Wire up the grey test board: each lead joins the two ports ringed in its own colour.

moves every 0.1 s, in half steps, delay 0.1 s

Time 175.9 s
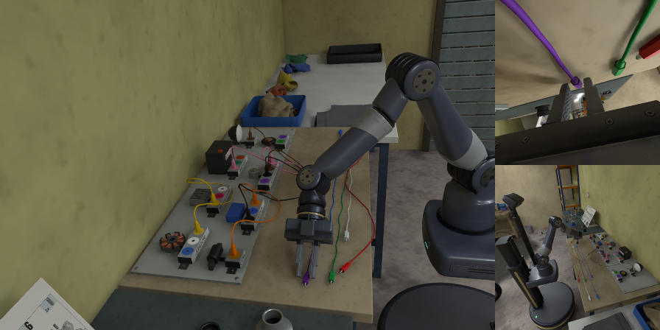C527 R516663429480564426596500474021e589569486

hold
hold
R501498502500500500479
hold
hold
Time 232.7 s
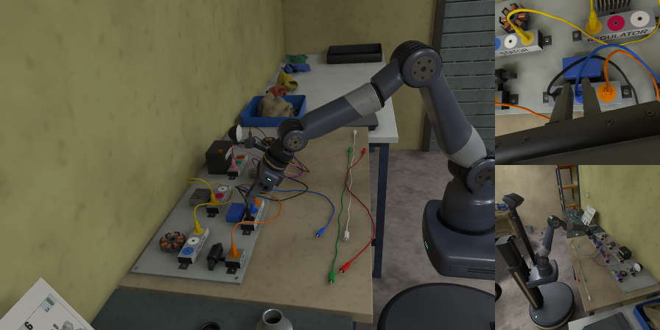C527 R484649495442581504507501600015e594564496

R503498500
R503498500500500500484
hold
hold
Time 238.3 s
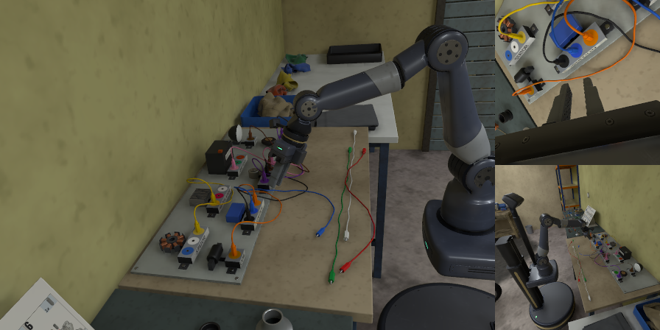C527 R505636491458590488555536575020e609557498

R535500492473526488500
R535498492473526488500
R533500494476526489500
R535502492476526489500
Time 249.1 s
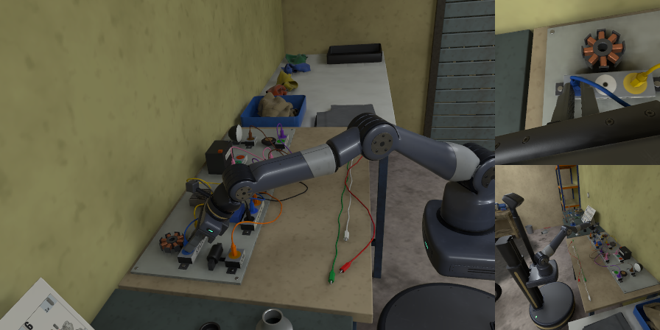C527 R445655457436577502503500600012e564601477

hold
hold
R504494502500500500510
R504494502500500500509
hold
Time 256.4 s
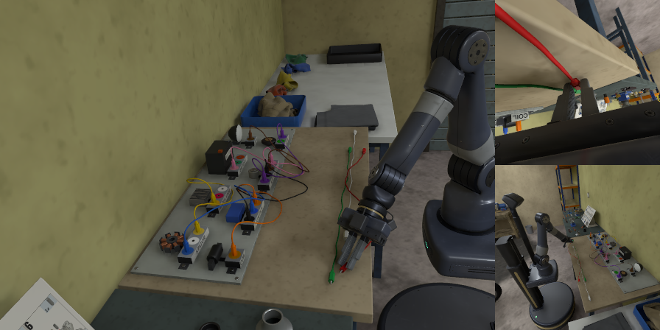C527 R539662436445564446571500429012e615555487

R497452512507492502500
R497446515512488503500
R495442519517486505500
R493442526519482508500
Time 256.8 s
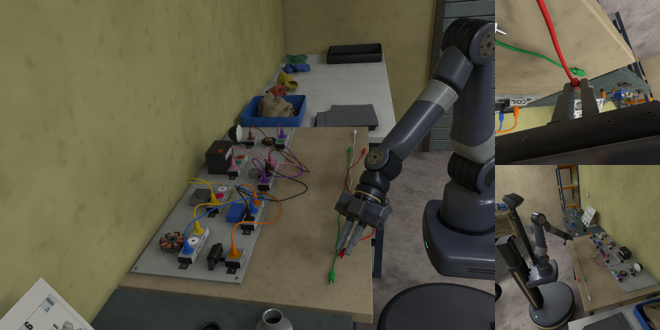C527 R538651439448567447576508436012e624552491

R490444536523478507500
R489448547526476507500
R486454560527476509500
R484464567529474507500
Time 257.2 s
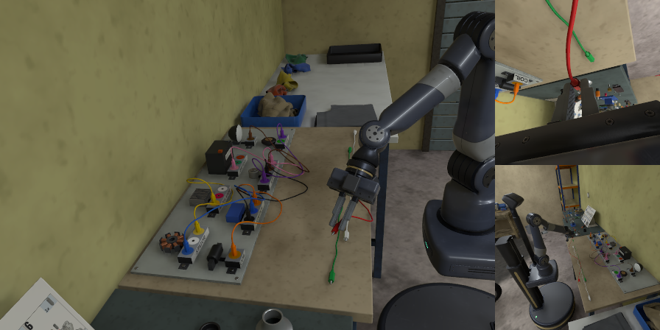C527 R535640449452573451585523452012e632551495

R483474572529474507500
R482486573527474509500
R483490575527476509500
R483494572529476507500
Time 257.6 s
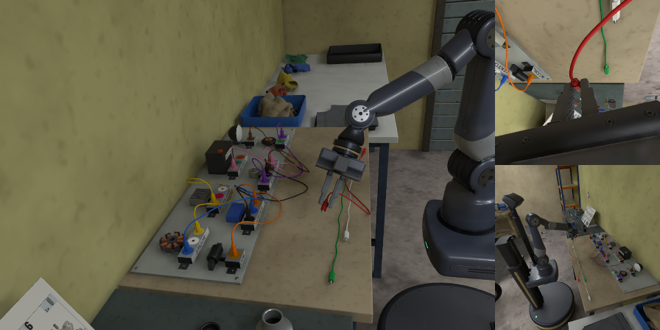C527 R531636464457580459590536476012e632551497

R481494572529474507500
R478494572527474509500
R473492572527476509500
R470492568527476509500
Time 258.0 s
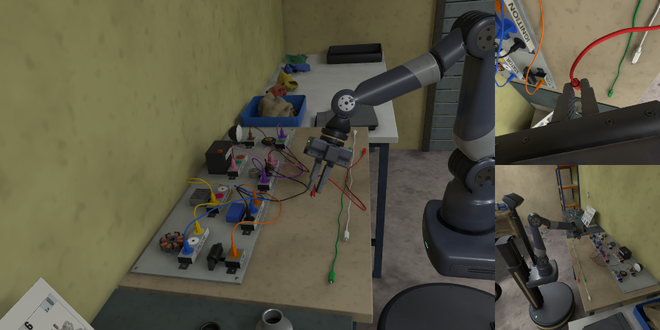C527 R526634480458585468590545502012e628552498

R464494564529474507500
R460494562530474509500
R455496559529476510500
R451494554527476509500
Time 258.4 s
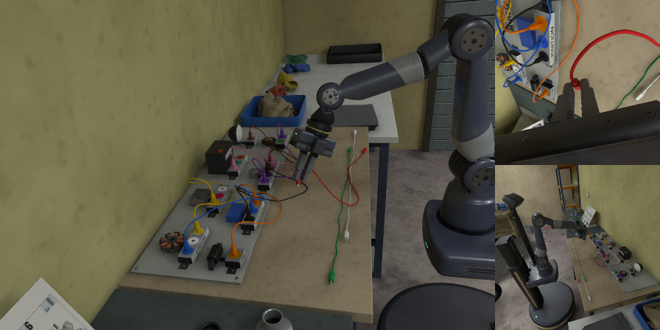C527 R518633493458588479584547529012e621553500

R447494552527474509500
R443496548527474509500
R440496543529476510500
R436496538529476510500
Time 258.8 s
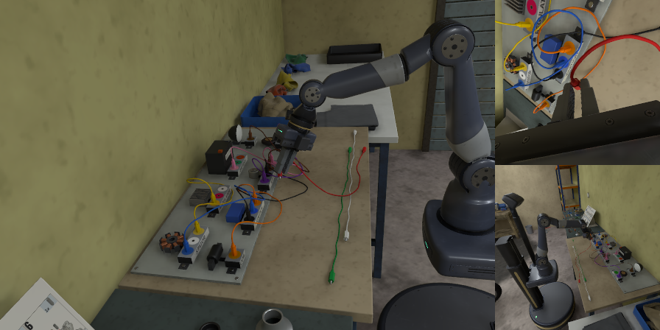C527 R505632504455589489573543554012e611556501

R435496534527476509500
R434498530527476509500
R434496527527474509500
R434496527527474509500
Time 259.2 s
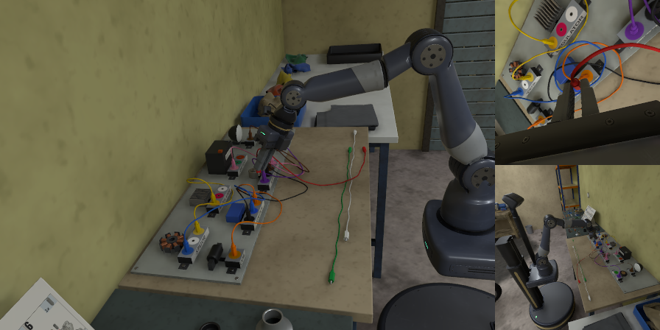C527 R490632510451587499558533575012e600561503

R434498527529476510500
R436504526529476510500
R435510524527474509500
R438522522527474509500
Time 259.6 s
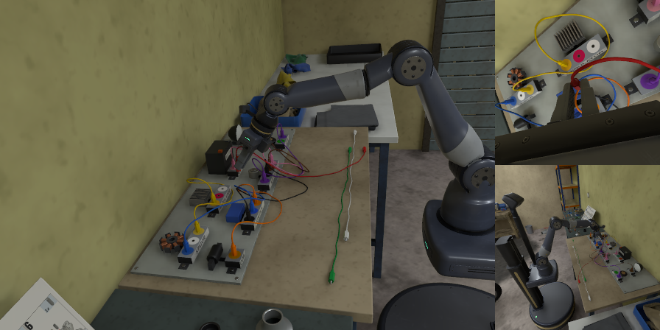C527 R475633516445583507540519590012e590567503

R444532519527476509500
R451544516526476510500
R463552512523478510500
R475548507515486506500
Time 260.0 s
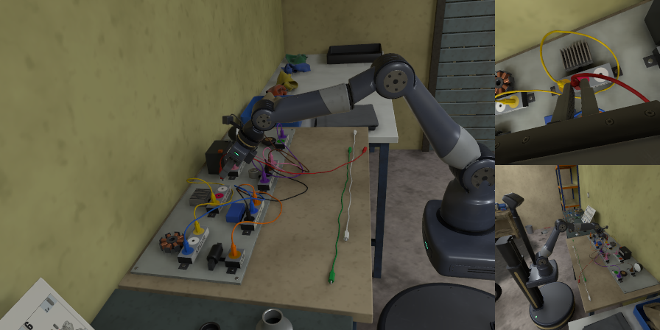C527 R464643519438578512522503597012e581574504

R487534503508494504500
R496516501
hold
hold
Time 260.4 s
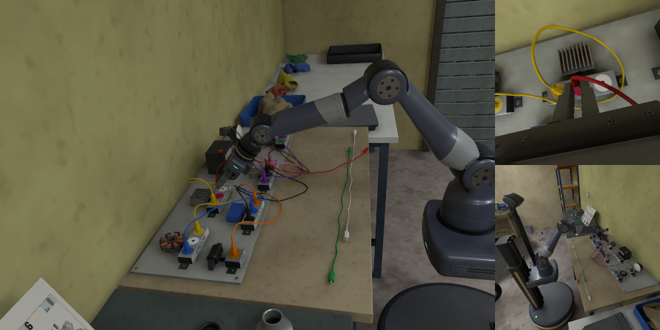C527 R462648520437576513519500598012e579576504

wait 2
R501508502
R498518501
R498518501501500502500
R500514500
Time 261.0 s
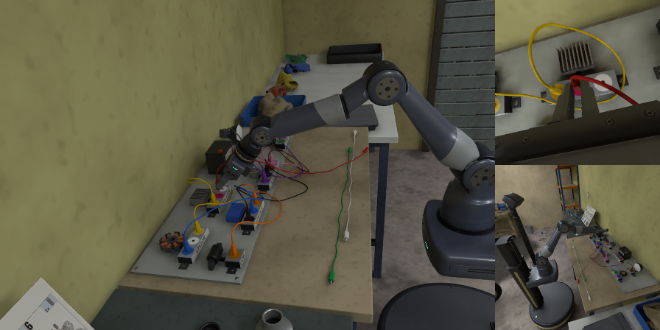C527 R461650520437576513520500598012e578578504

R502508499500500500500
R503508500
R501506502
R501508502
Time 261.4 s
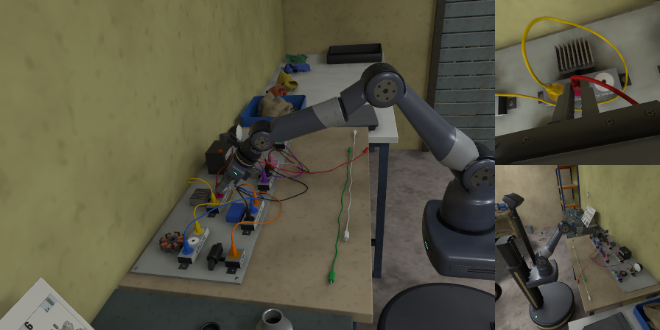C527 R461653520437576513520499598012e577578504

R501508502
R503512500
R503518500
R503520500
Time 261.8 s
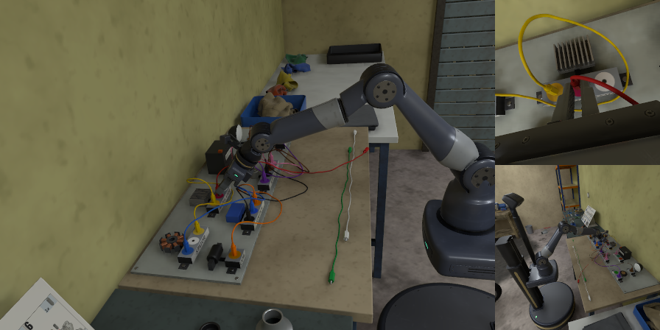C527 R461654520436575513520499598012e577579504

R503524500
R506526501
R506522501
hold
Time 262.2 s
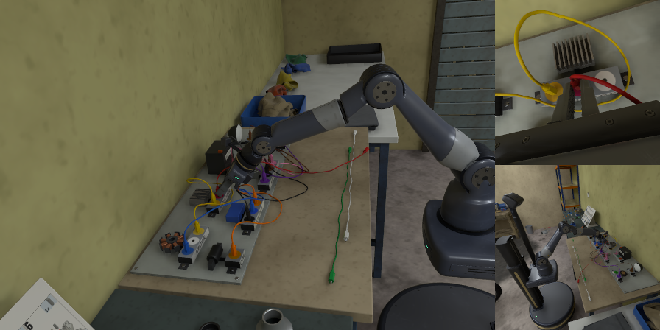C527 R461655520434574513519499598012e576579504

hold
R506508501
R506498501
R506494501
